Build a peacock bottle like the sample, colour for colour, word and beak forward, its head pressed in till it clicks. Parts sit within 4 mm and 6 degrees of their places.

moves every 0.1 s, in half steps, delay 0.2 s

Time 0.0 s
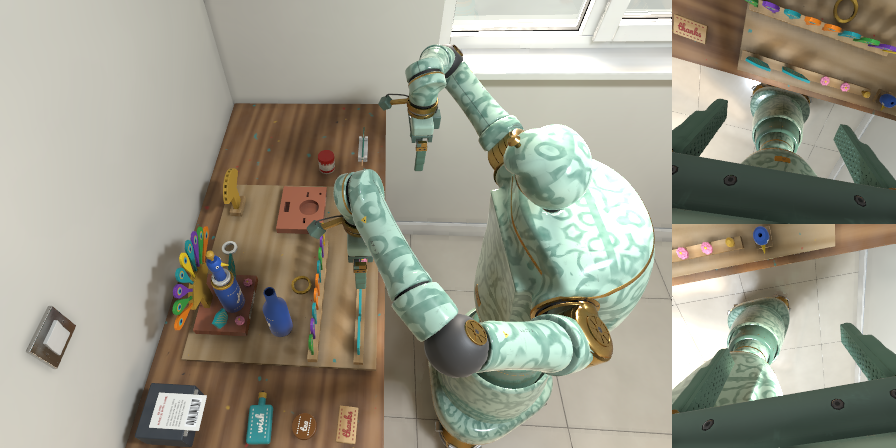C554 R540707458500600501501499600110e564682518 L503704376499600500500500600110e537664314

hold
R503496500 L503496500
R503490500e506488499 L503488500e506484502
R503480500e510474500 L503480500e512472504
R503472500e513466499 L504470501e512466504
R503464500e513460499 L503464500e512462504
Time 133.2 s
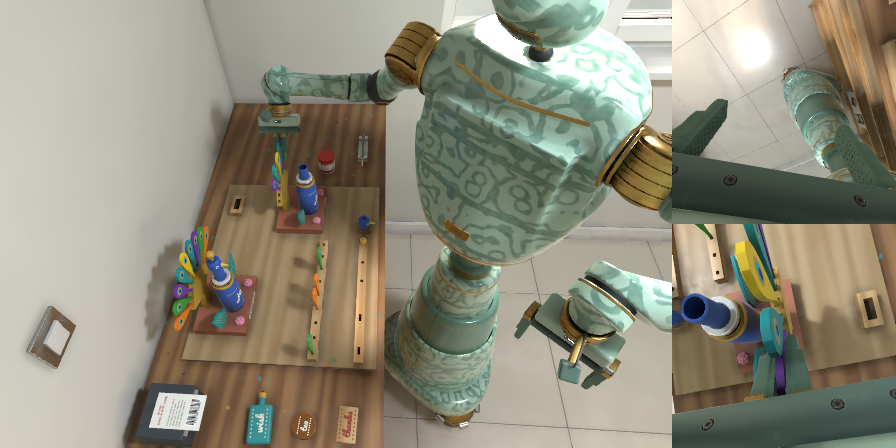C554 R448736484497588452400499505006e522695510 L581689318499600500429500571110e651629302

hold
R500496503
R501478513e499492509
R502456526e498478523
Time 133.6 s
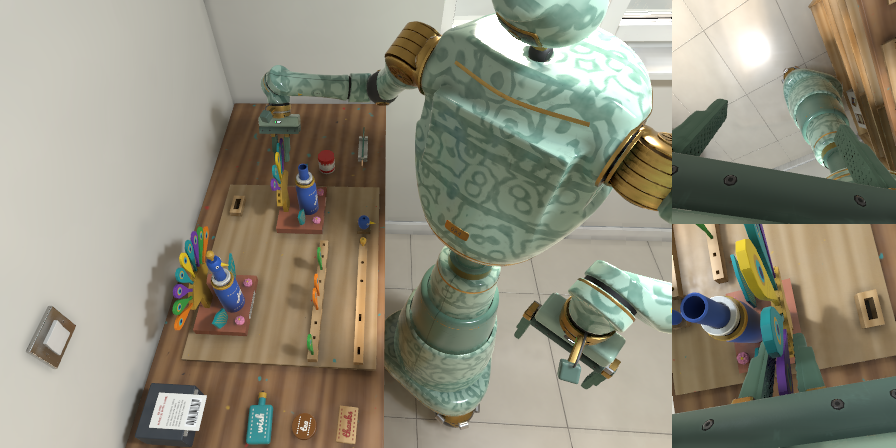C554 R448735484497588452400500505020e522695510 L581689318499600500429500571110e651629302

R504434537e498460538
R504422539e498450545
R507418522504500498500e498446545
R510422492508500499500e498450538
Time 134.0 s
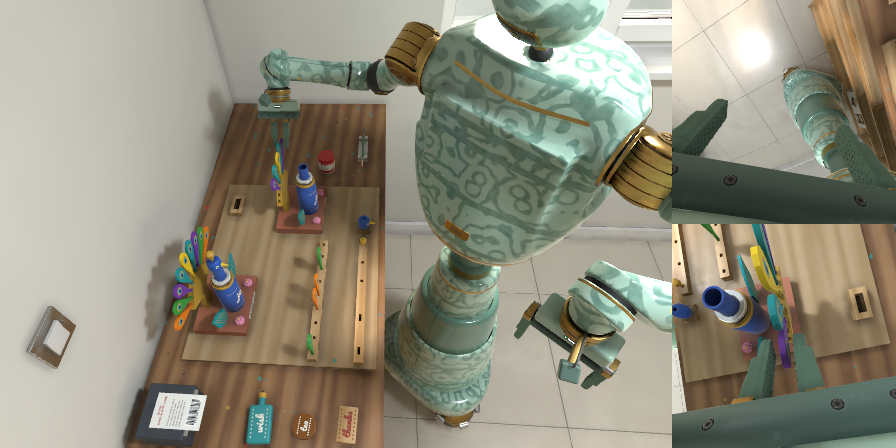C554 R449720492497588453400500505020e522687517 L581689318499600500429500571110e651629302

R520452451513500499500e502470521
R530486416516500499500e503492507
R533500401514500498500e490498500
R533502401514500498500e478494500
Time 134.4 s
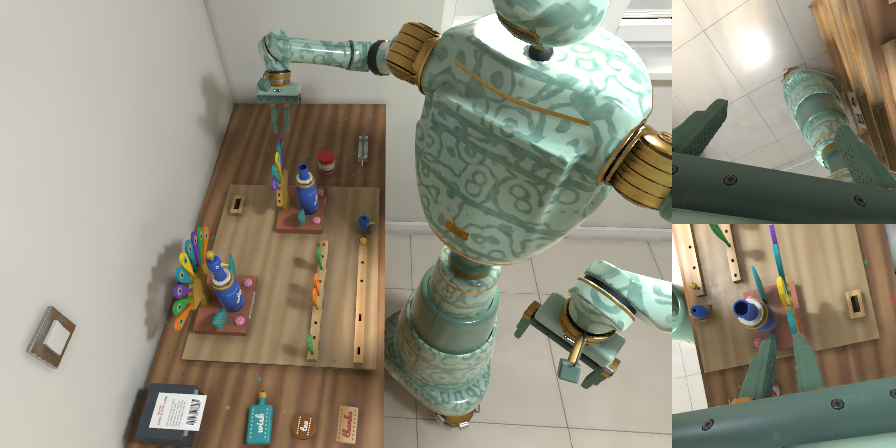C554 R453712481497592461400499505020e522680522 L581689318499600500429500571110e651629302

R533502401514498498500e464488499
R533502401513498499500e448482498
R531508400514500500500e432480492
R530514401516500499500e415476482
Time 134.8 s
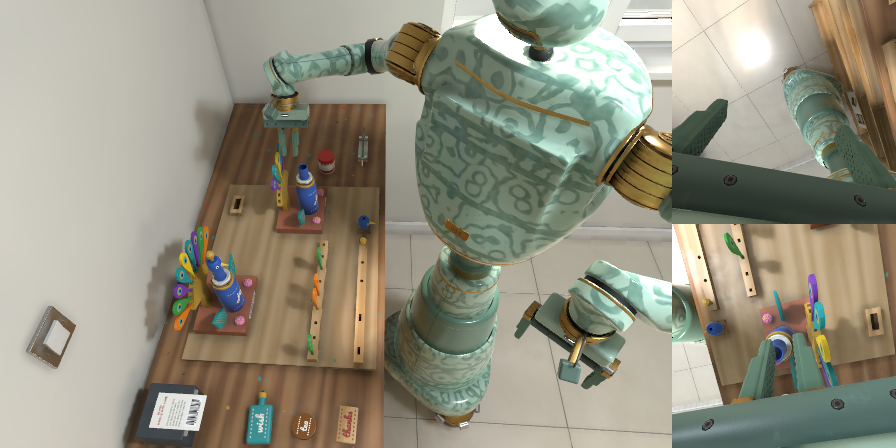C554 R461713460498596472400499505020e514677522 L581689318499600500429500571110e651629302

R530526404514500498500
R530542409514500498503
R527554419514500498500e415500440
R524564427514500500500e445544425
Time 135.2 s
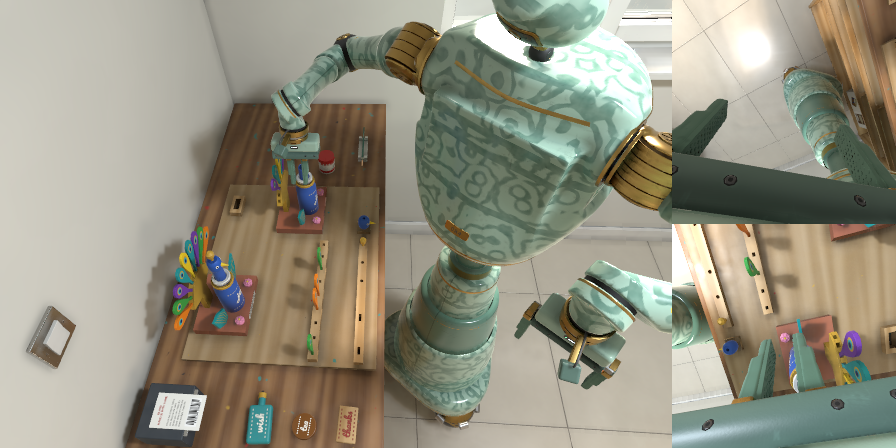C554 R468719439499599483400500505023e493671516 L581689318499600500429500571110e651629302

R523570428513500499500e470572413
R522572427513500499500e488582409
R522572430513500499500e502580406
R519570438512500501500e512568416
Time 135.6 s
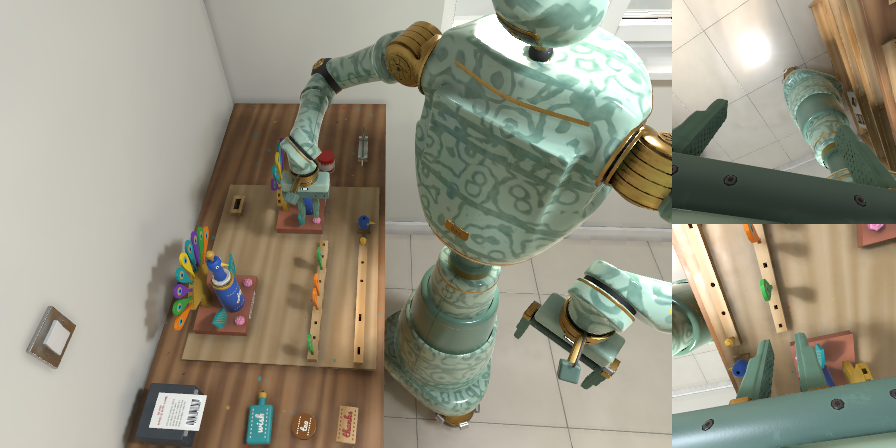C554 R473734424500600495400500506023e485684498 L581689318499600499429500571110e651629302

R512560462507500500500e518546447
R506544485
R502524497
R500508503
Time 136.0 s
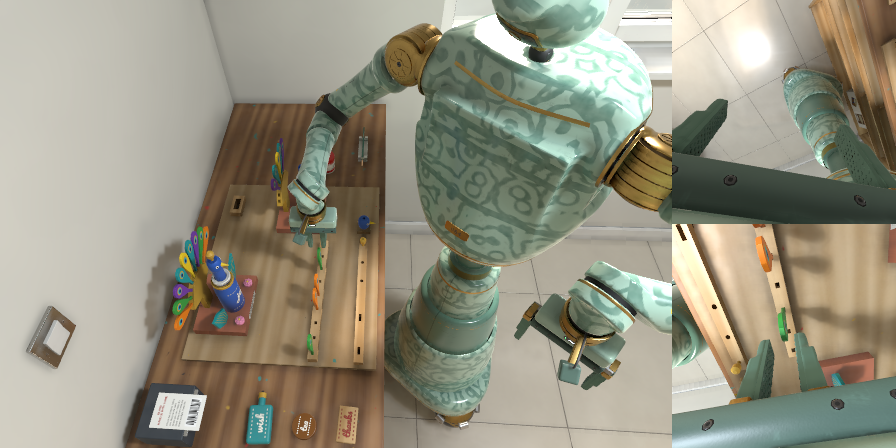C554 R476747415500600501400500506023e488695485 L581689317499600500429500571110e651629302

hold
hold
hold
hold
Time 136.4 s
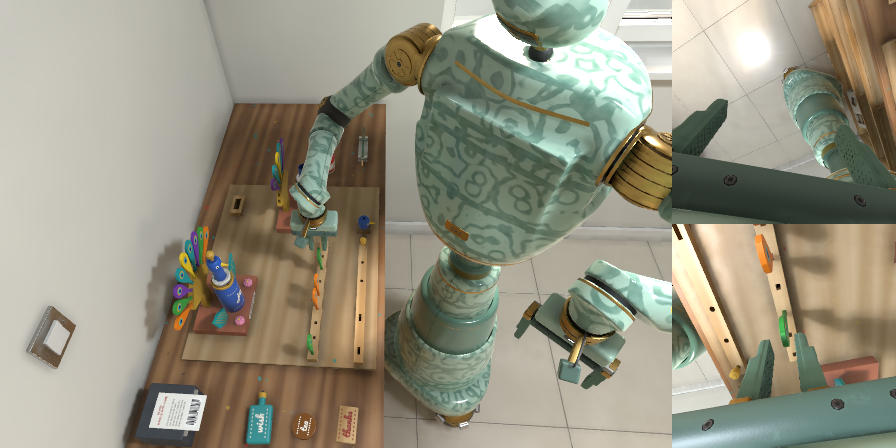C554 R476748415500600501400500506023e489695486 L581689317499600500429500571110e651629302

Re513512495
Re539534486
R501500498e558546480
Re564546472
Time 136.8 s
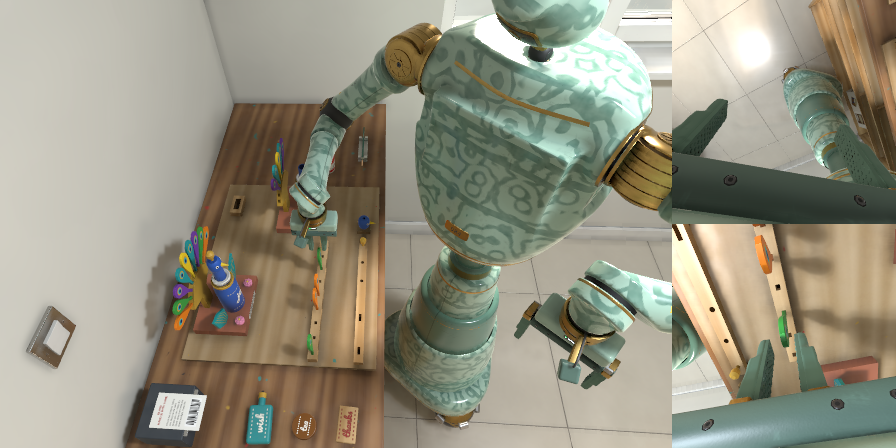C554 R476748415500600500400500506023e493699484 L581689318499600500429500571110e651629302

Re567544467
Re569542461
Re571538454
R502500501e561528458
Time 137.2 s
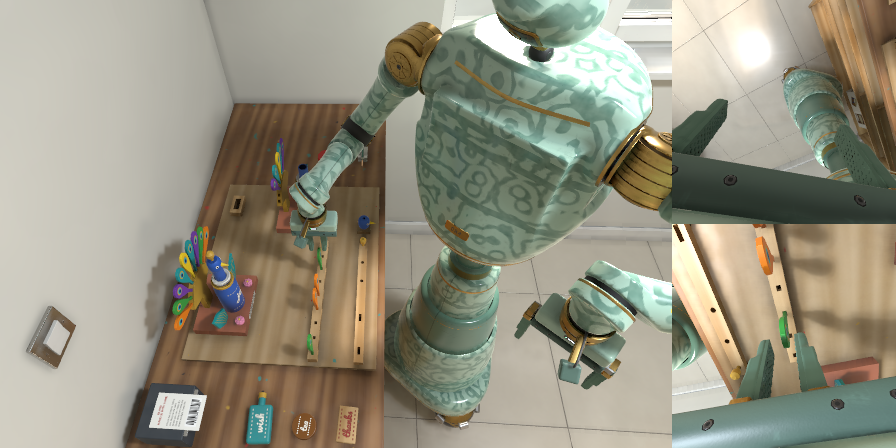C554 R476748415500600500400500506023e508708477 L581689318499600500429500571110e651629302

Re534514475
R500500500
hold
hold
